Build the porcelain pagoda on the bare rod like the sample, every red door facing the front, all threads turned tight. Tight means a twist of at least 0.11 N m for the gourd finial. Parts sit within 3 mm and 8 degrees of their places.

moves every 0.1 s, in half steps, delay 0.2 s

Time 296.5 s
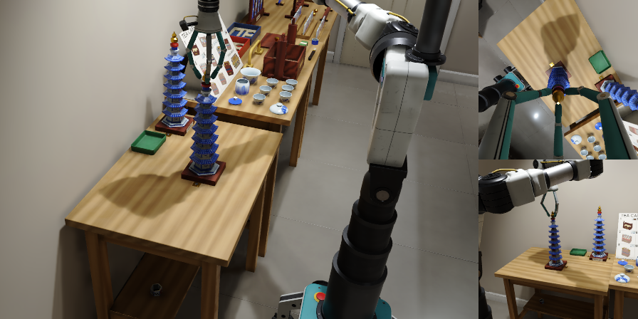C533 R485656593500600500465500594032t500478699i519511699m481511700e562591643

hold
hold
R503496497t500505500i496498500m505497500
hold
Rt500505500i496497500m505497500
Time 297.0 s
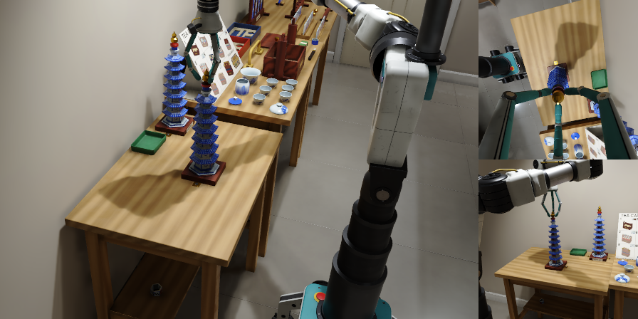C533 R485656593500600500448501586029t500479699i518510700m482510700e562592643

Rt500501500i496497500m501499500
Rt500504499i495497498m506496498
Rt500511496i486492494m515491494
Rt500514495i483490493m518489492
Rt500514495
R501496499500510500500i483490493
R501496499500532500500i482490493m518489493
R501496499501550501500t500514495
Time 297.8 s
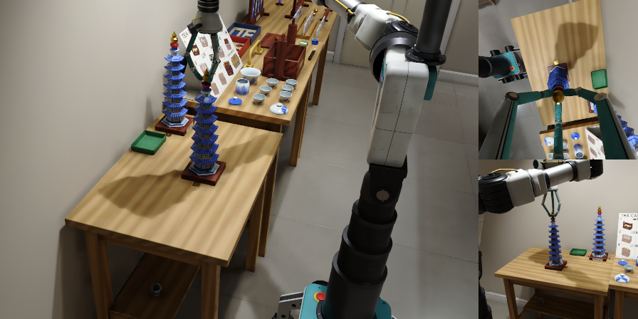C533 R485656593501600500449501586020t500483699i515508699m487508699e562592643

R502496496501562501500i481491492m518488492
R502496496501566501500t500516495i478491492m518486492
R500496497500568500500t500517494i474492490m519482490
R500496497500558500500t500518494i472493490m519480490
Ri471495490m518479490
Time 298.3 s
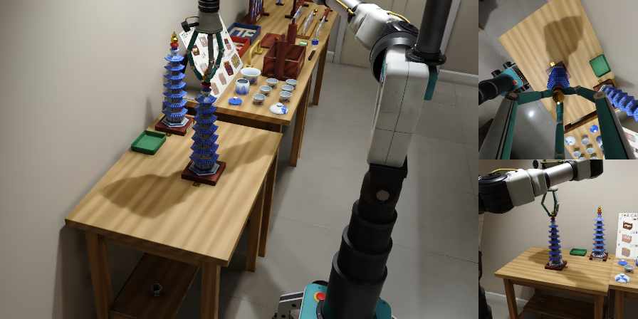C533 R486656593500600500487500599020t500484699i517504699m490511699e562591643

R501496499500518500500i472498490m518477490
Ri472500490m517475489
hold
Ri471501490m516474489
Rm515473489
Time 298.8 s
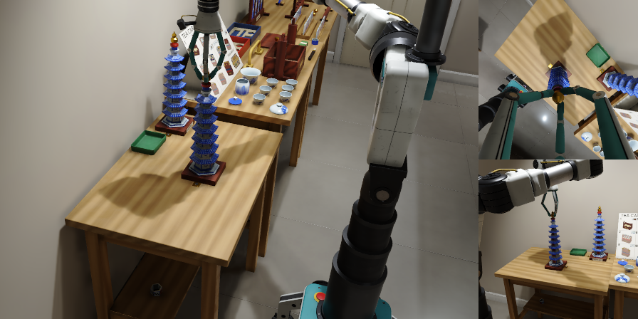C533 R485656593500600500503500600019t500484699i515504699m490512699e562591643

hold
Ri471500490m515472489
hold
Rm514471489
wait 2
R503496497500522500500e504496502
R503496497500540500500
R503496497500556500500i472500490
R503496497500558500500t501519493i475495490
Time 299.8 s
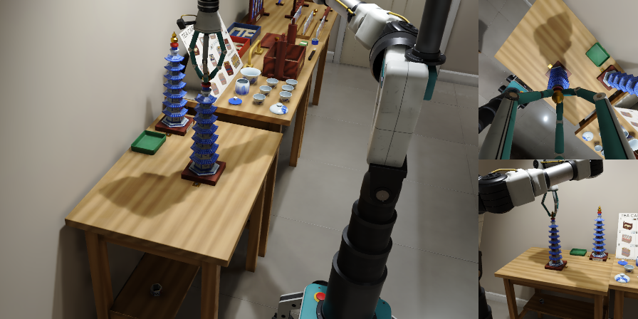C533 R485656594500600500511500599019t500483699i512510699m489510699e562590643

R497496497501544501500i502487499m516477489
Rt500519493i502484499m520505495
Rt500519494
hold
Rt500519494i503487500
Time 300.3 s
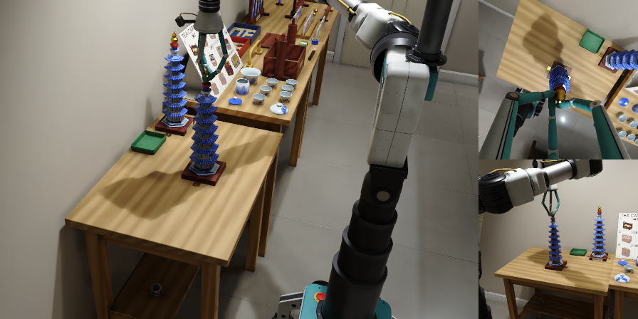C533 R486655592500600499536500593014t500487698i487507690m494489694e562589643

Rm519503495
Rt500517494i501495501m513499496
Rt500507498i512501505m501505501
Rt500496500i524508508m489512504
Rt500492501i528510509m484515505
Rt500492500i532511509m485516504
Rt500494501i534510510m496513502
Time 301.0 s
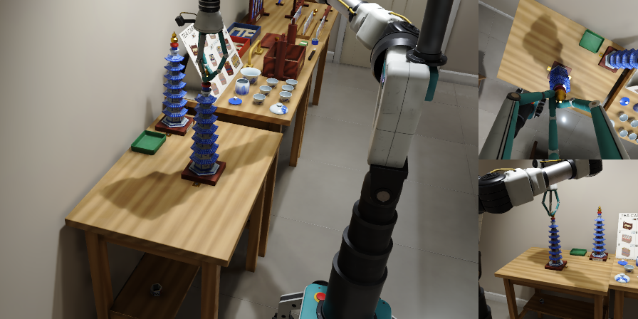C533 R486655593500600500537500593020t500482699i492510692m483500698e563589643

R497502497500500500500t500499500i526497504m502507500
Ri504493500m504502500
R503494494500482500500i494494499
R502496496500450500500t500501500i491497499e501502501
R503498497500420500500
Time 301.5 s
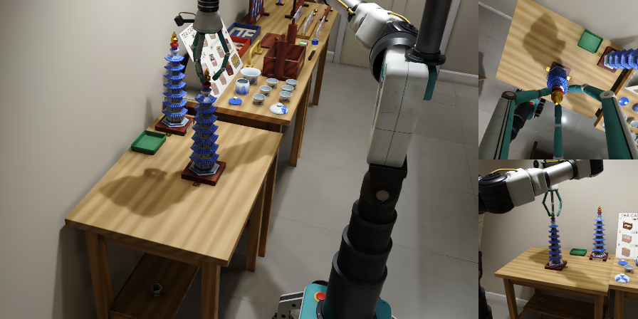C533 R485655594500600499537501593037t500477699i526513701m481511699e562589643

R503496497501402501500
R503496497501394501500
R500498497500392500500
R500498497500410500500e500510503
R501498499500442500500
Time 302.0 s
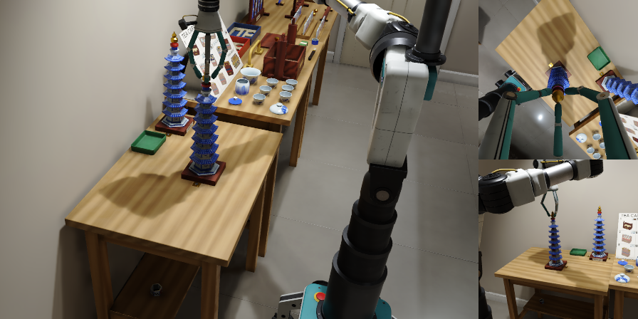C533 R485655594500600500479500598031t500478699i520511700m481511699e562591643

R503496497
hold
Rt500505500i494497499m504498500
hold
Rt500505500m504498500
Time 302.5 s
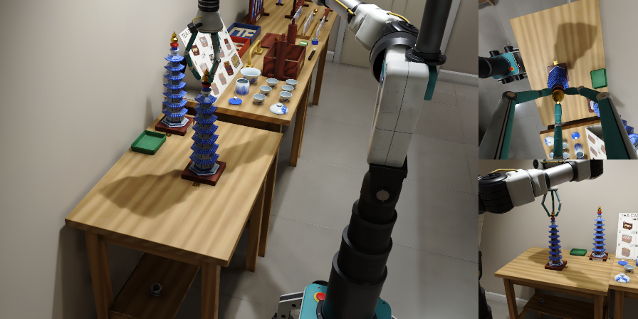C533 R485655594500600500449500586031t500478699i519511700m481511699e562592643

Rt500499500i500501500m504498500
Rt500499500m504497500
Rt500506498i495497498m504497498
Rt500512496i487492495m511493495
Rt500514496i484491495m514492494
R500498497500512500500t500515496i483490494m517490494
R500498497500532500500
